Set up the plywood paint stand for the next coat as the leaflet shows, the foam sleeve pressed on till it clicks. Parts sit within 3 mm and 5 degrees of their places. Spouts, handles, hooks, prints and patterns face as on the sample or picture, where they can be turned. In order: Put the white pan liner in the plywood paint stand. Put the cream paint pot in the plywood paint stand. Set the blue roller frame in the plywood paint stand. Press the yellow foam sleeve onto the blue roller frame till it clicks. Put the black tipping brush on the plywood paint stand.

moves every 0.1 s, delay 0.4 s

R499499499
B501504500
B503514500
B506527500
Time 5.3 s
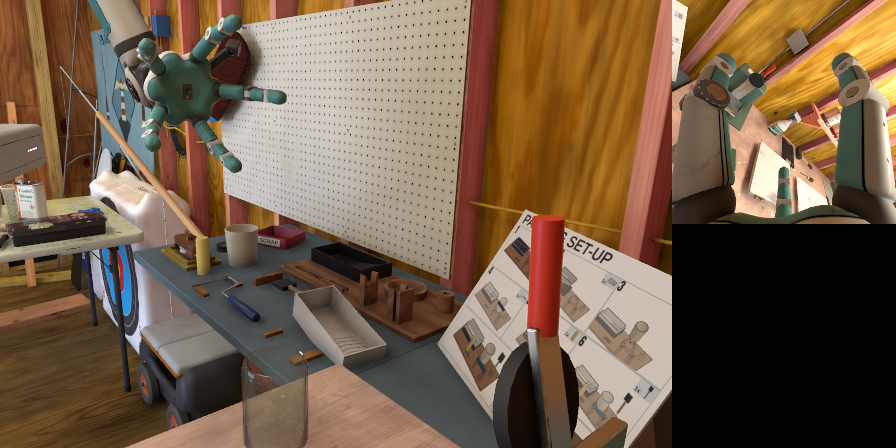C515 R463504410555507417417499444158t500410647i585472647m553573647r447573647l415472647e378412450

B508540500
B510550500
B512557500
B513559500
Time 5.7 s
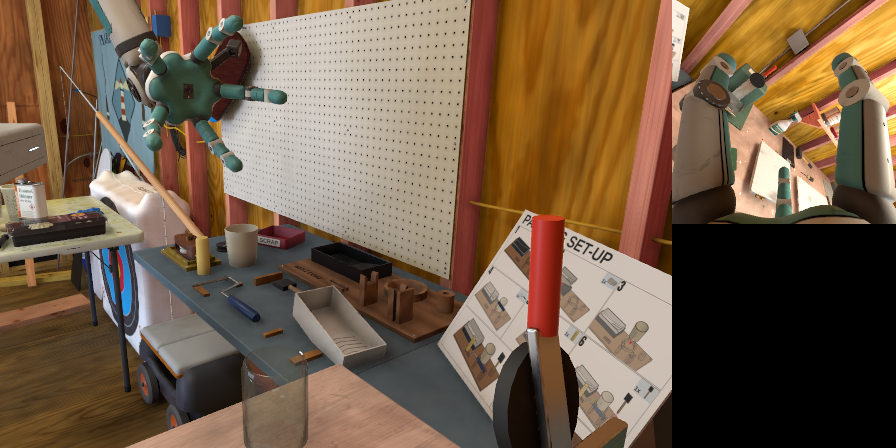C515 R463504414555507417417499444158t500410647i585472647m553573647r447573647l415472647e378411456

B513559500
B512555500
B510549500
B508539500
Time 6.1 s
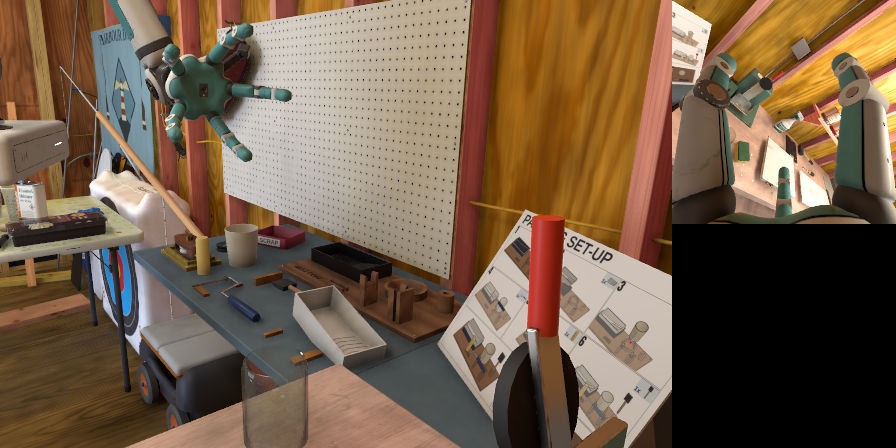C515 R462504440556507417417499444158t500410647i585472647m553573647r447573647l415472647e378411480

B505527500
B502513500
hold
hold
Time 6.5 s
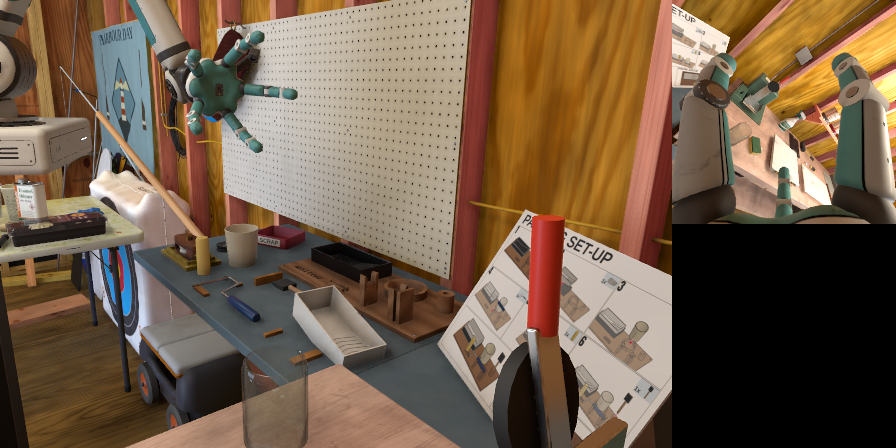C515 R463504463555507417417499444158t500410647i585472647m553573647r447573647l415472647e378411502

hold
hold
hold
hold
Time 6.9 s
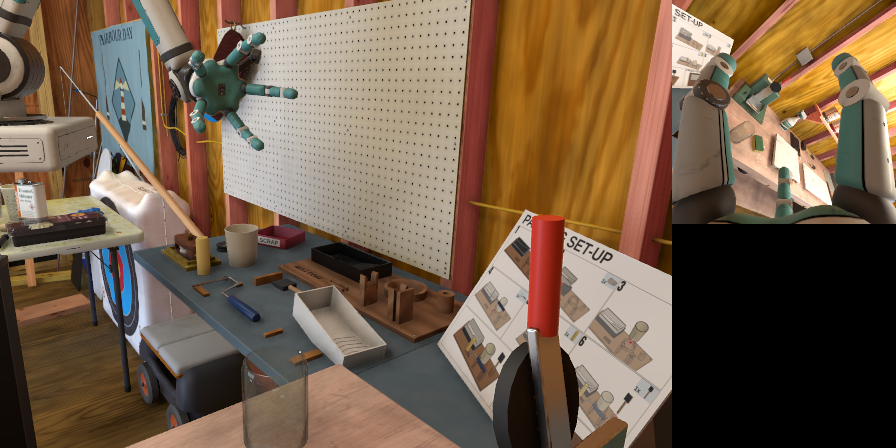C515 R462504465555507417417499444158t500410647i585472647m553573647r447573647l415472647e377411505

hold
hold
hold
R499503499e500504500
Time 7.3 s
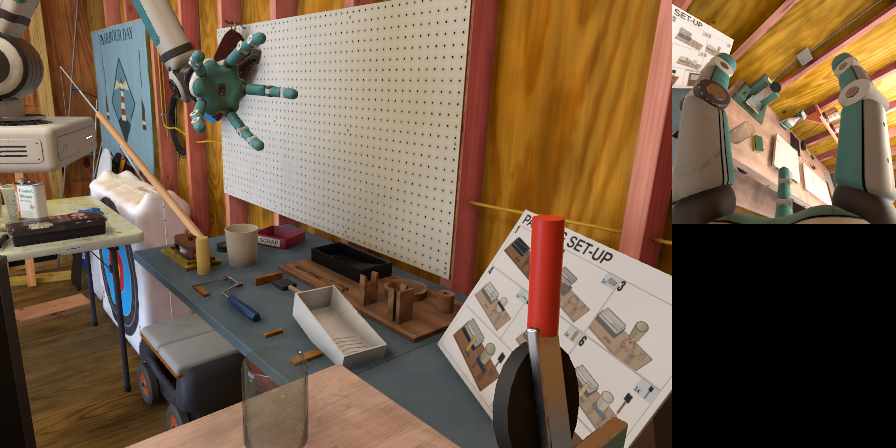C515 R462504466555507417417499444158t500410647i585472647m553573647r447573647l415472647e377412506

R499508499e500509500
R499514499e500515500
R499519499e501519500
R499524499e504522501
R499524499e504522501
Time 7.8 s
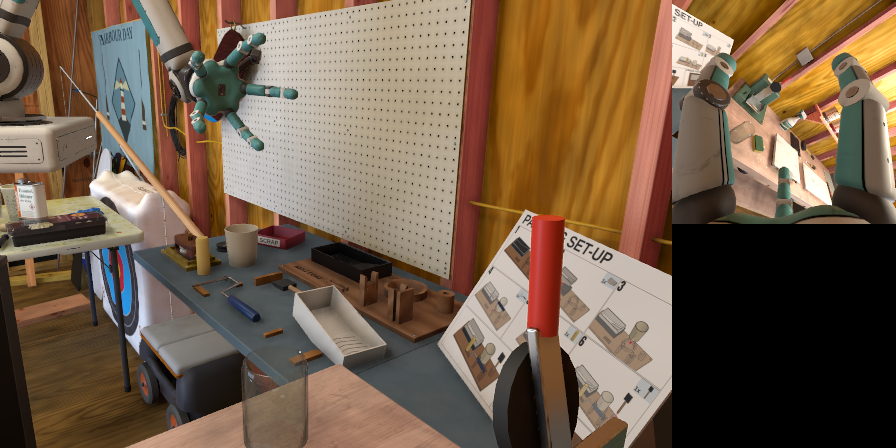C515 R462505466555507417417499444158t500410647i585472647m553573647r447573647l415472647e378413506

R499522499e502521500
R499520499e501521500
R499518498e499520500
R499519498e499520500
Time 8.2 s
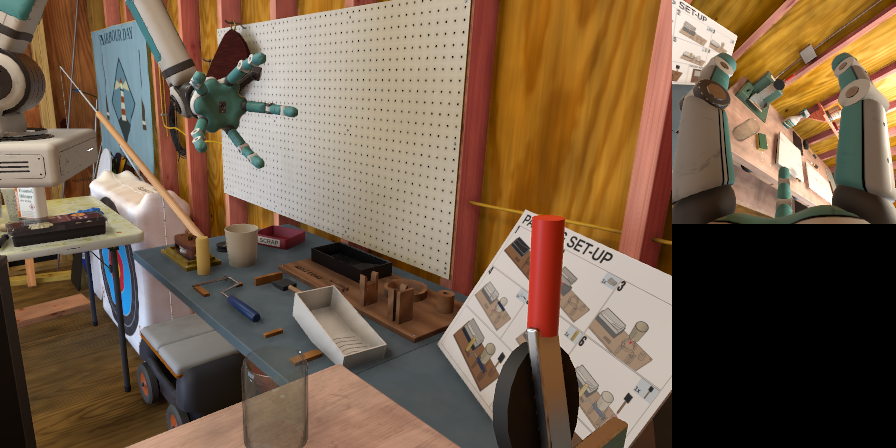C515 R462514466555507417417499444158t500410647i585472647m553573647r447573647l415472647e379422506

R499520499e500521500
R499521499e500521500
R499520499e499521500
R499519499e499521500
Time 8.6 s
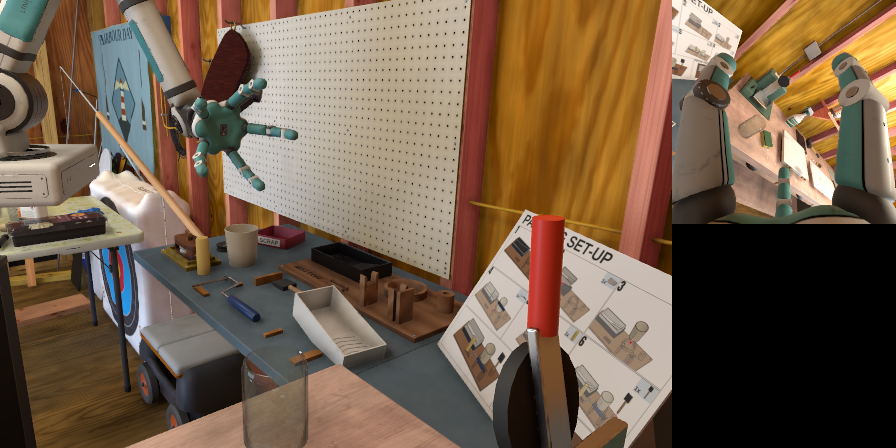C515 R462523466555507417417499444158t500410647i585472647m553573647r447573647l415472647e379431506

R499520499e500521500
R499521499e500521500
R499521499e500521500
R499519499e499520500
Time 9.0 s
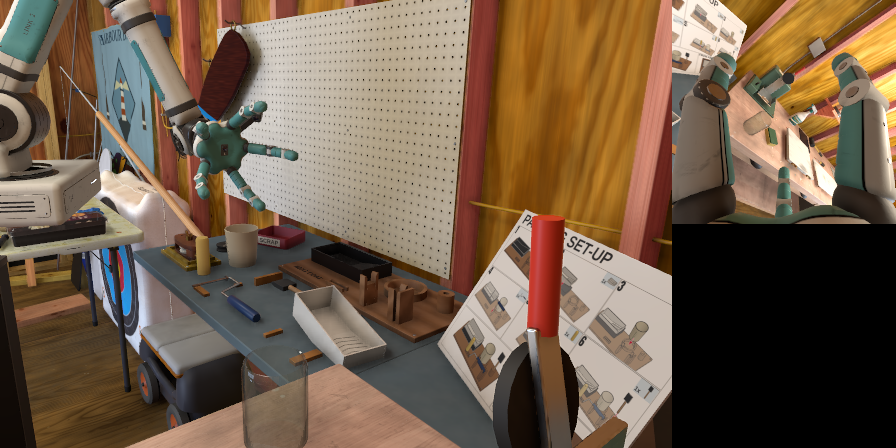C515 R462533466555507417417499444158t500410647i585472647m553573647r447573647l415472647e379441506

R499518499e499520500
R499516499e496518499
R499511499e493515498
hold
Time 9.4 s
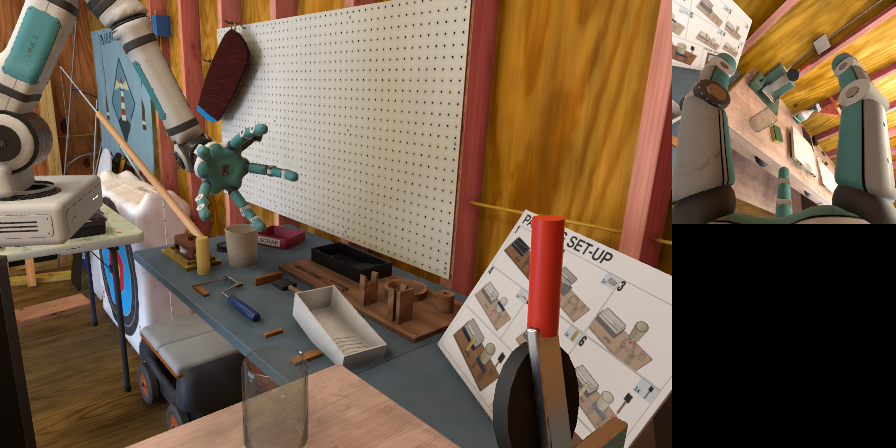C515 R462542466555507417417499444158t500410647i585472647m553573647r447573647l415472647e379450506

hold
R499500499
hold
hold
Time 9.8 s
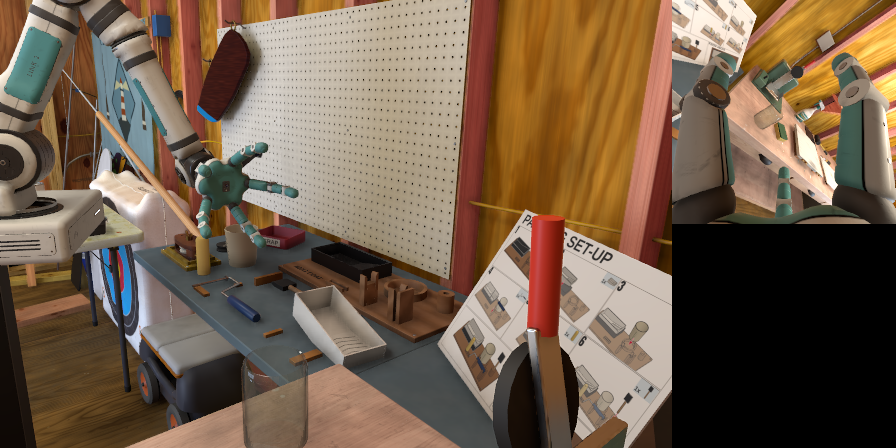C515 R462548466555507417417499444158t500410647i585472647m553573647r447573647l415472647e377456506

R501501499504500498500t500501500i499500500m499499500r501499500l501500500
R503503499509501496500t500504500i496501500m497496500r503496500l504501500
R505505499513502495500t500508500i493503500m496494500r504494500l507503500
R507507500516502494500t500510500i491503500m494492500r506492500l509503500
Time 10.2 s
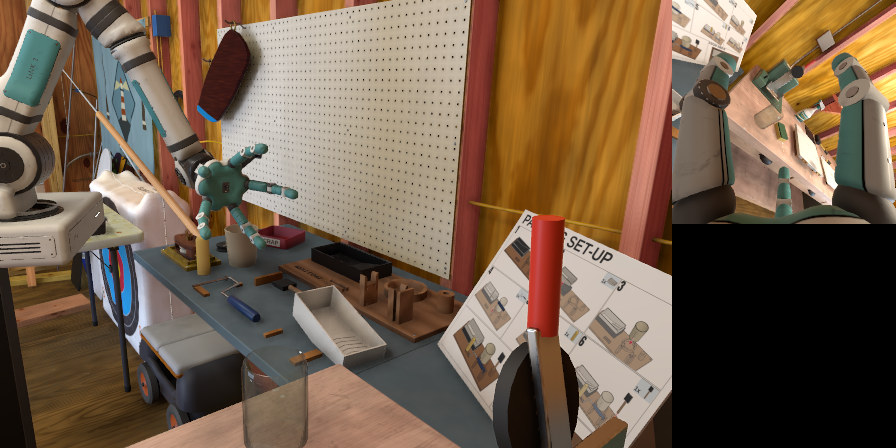C515 R462548466555507417417499444158t500410647i585472647m553573647r447573647l415472647e377456506

R508507500517502493500t500510500i490503500m494492500r506492500l510503500
R507507500518503493500t500508500i490503500m494491500r506491500l510503500
R507507500518504493500t500506500i490503500m494491500r506491500l510503500
R507507500517505493500t500505500i490503500m494492500r506492500l510503500
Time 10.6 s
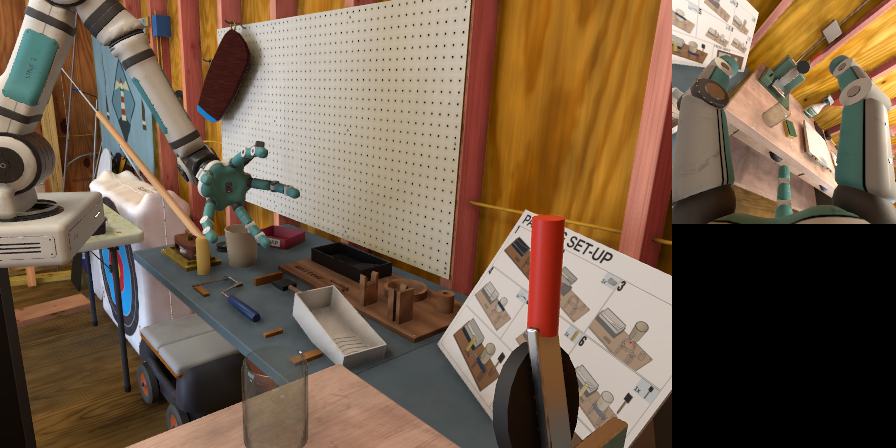C515 R464550466555516418416512447152t500416647i580474647m549568647r451568647l420474647e375455505

R507507500517505494500t500506500i496501500m498497500r502497500l504501500
R508507500517505494500t500507500i496501500m498497500r502497500l504501500
R507507500517506494500t500499500i496502500m497496500r503496500l504502500
R507506500516507494500t500508501i481507499m488484499r512484499l519507499
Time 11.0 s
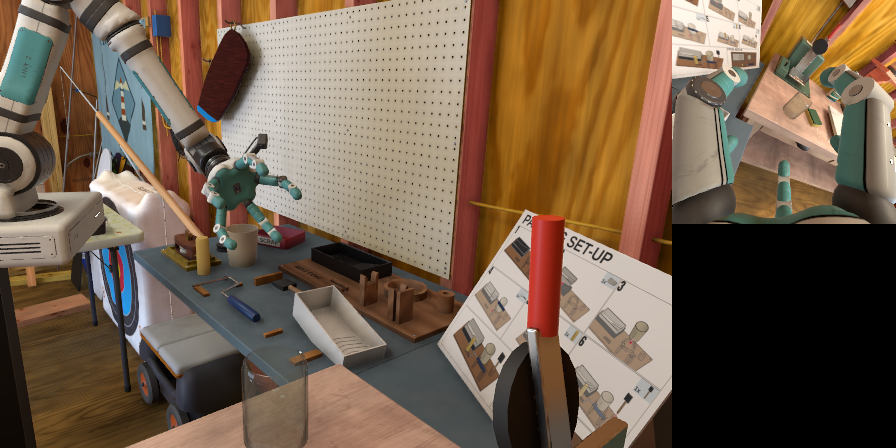C515 R468554466553531421416534457128t500426647i568478647m542557647r458557647l432478647e373454503

R507506500516507494500t500499500i499501500m499499500r501499500l501501500
R508507500516508494500t500503500
R507507500516508495500t500501499i507497500m505506500r495506500l493497500
R507508500516508496500t500501499i504498499m503504499r497504499l496498499
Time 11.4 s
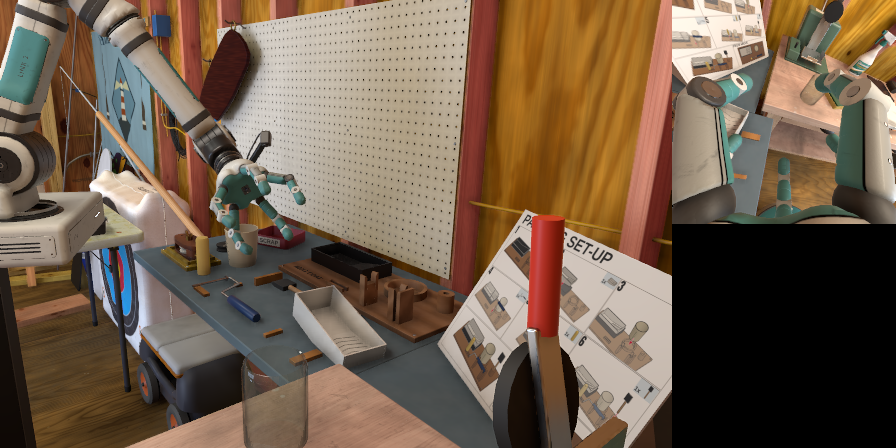C515 R471558467550546426417551476117t500431647i562480647m538552647r462552647l438480647e373454502

R507507500516509496500
R508508500516510496500
R508508500515510496500i501500500m500501500r500501500l499500500
R507508500515510496500
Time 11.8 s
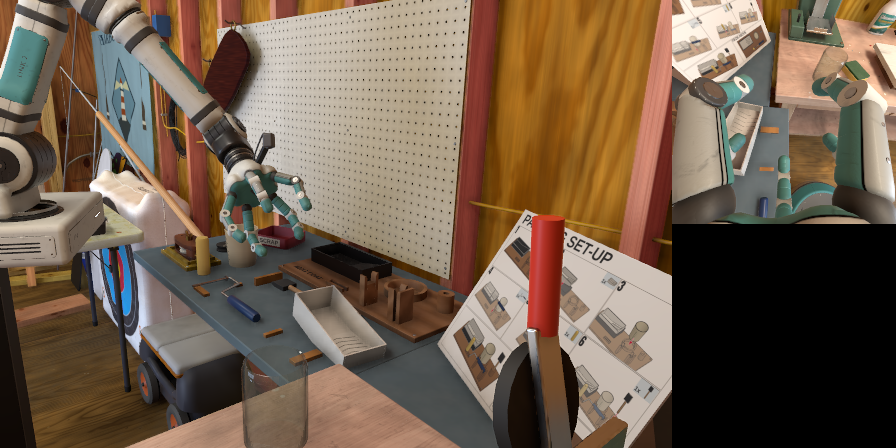C515 R475561468545559433420560499112t500435647i561480647m537551647r463551647l439480647e374454501

R507507500515511497500
R507507500515512497500
R508508500514512497500
R508509499514512498500
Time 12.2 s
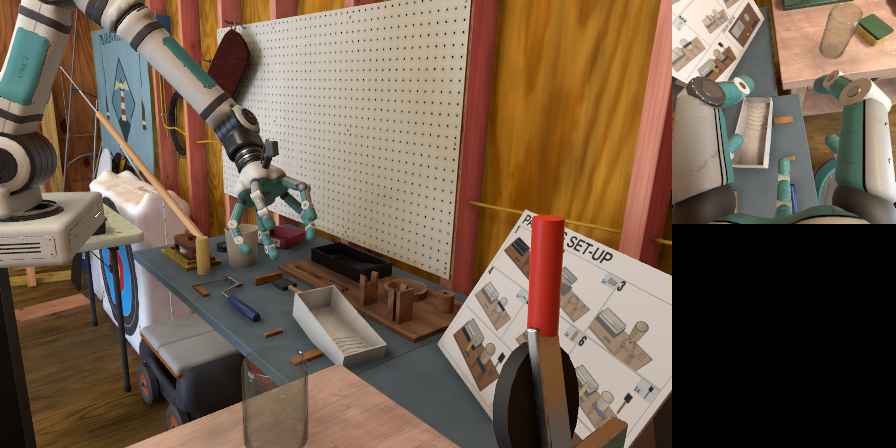C515 R479566468540571442426562525115t500434646i562480646m538553646r462553646l438480646e376455500

R507509500514512499500
R507508500513513499500
R507508500513513499500
R507509500513513500500
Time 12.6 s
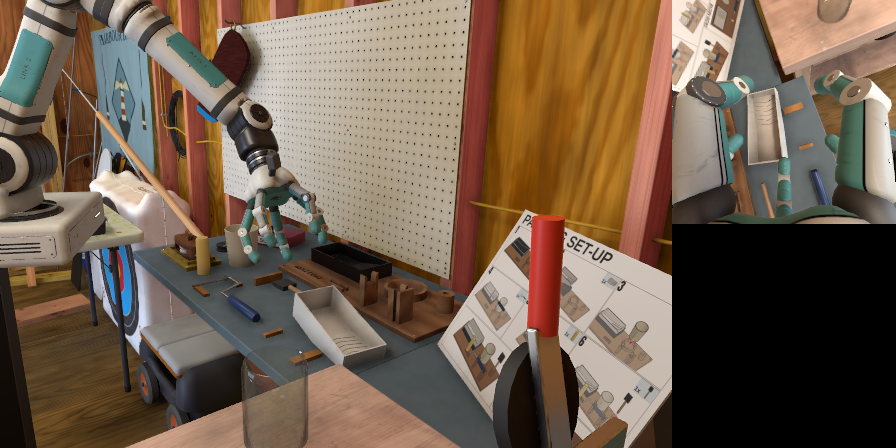C515 R482570469533581452435557551115t500434646i562480646m538553646r462553646l438480646e381457498

R507509499513514500500
R508509500512514500500
R508509500512514501500
R508509500512514502500
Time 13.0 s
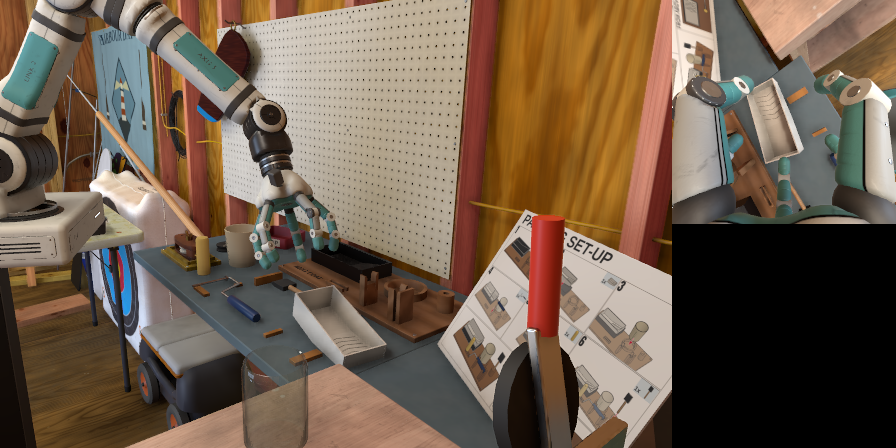C515 R486574469526589463448545573115t500434646i562480646m538553646r462553646l438480646e387460496

R508510499511515502500
R507510500511515502500
R507510500511515503500
R507510500510515503500
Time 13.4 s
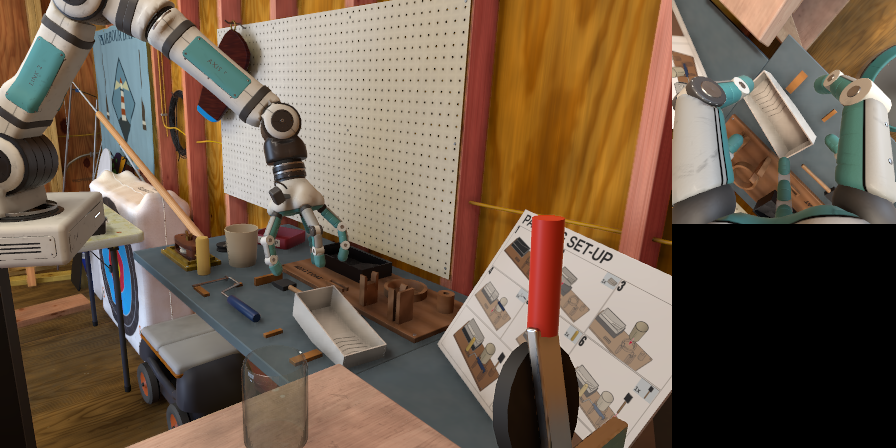C515 R489578470518595476466529589115t500434646i562480646m538553646r462553646l438480646e393464493

R508510500510515504500
R508509500510515505500
R508510500509515505500
R507510500509515505500
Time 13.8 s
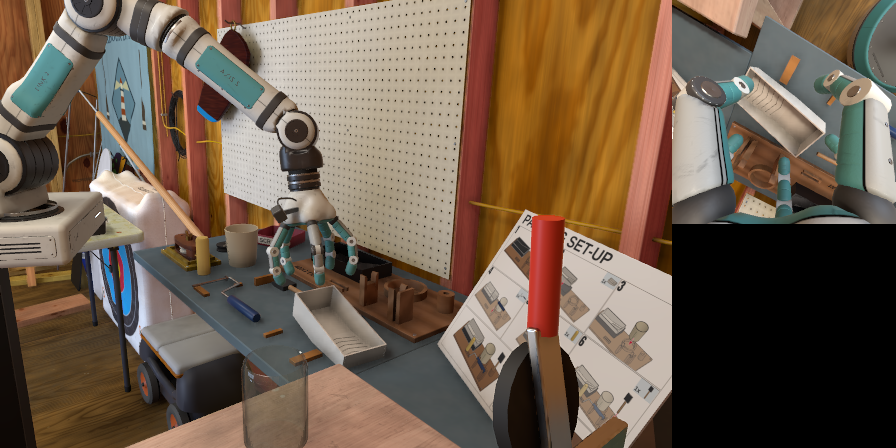C515 R492583470510599488487513598115t500434646i562480646m538553646r462553646l438480646e401469490

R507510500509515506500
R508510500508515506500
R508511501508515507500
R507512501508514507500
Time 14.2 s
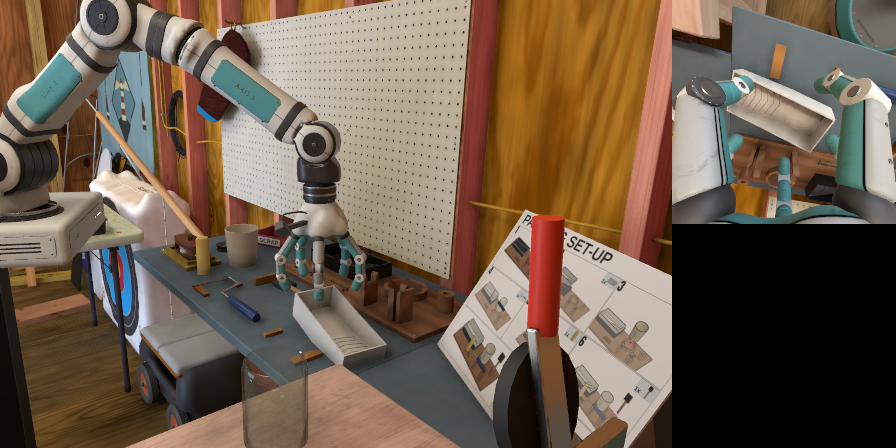C515 R496588471501600501509499600115t500434646i562480646m538553646r462553646l438480646e408477486

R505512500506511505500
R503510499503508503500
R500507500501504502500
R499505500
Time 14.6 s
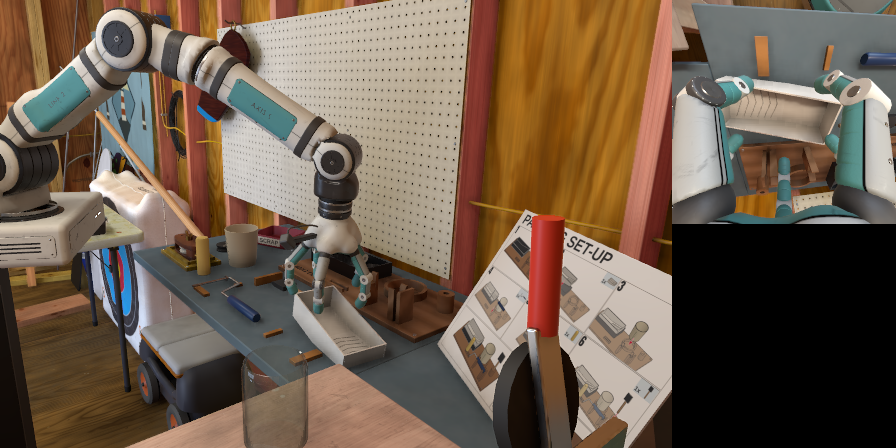C515 R500593472492599514532489594115t500434646i562480646m538553646r462553646l438480646e416487482

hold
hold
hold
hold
